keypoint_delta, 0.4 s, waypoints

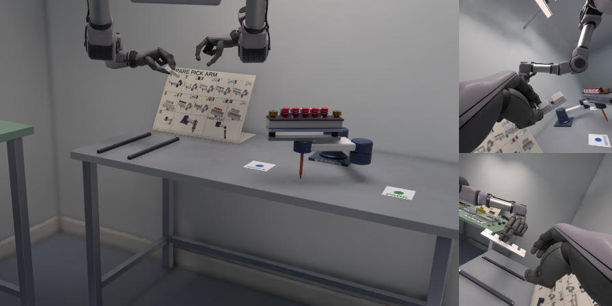R -91 228 2052, -50 85 -17, -84 -42 34, 33, tips 15 22 124, 23 71 125, 5 71 125, -11 40 66, -27 38 59. L -215 257 1974, 78 57 -27, -62 77 -17, 6, tips 15 -35 124, 21 -56 125, 5 -57 125, -12 -43 56, -28 -40 51. Base. Camera 564, 1 28 96, 100 -3 0

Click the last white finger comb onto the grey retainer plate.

R546466469519511521519517547t500500500i500500501m500501500r500500500l500500500 L437478474466535518465550514t503482494i499511496m500508497r500500500l500501501 B500500500
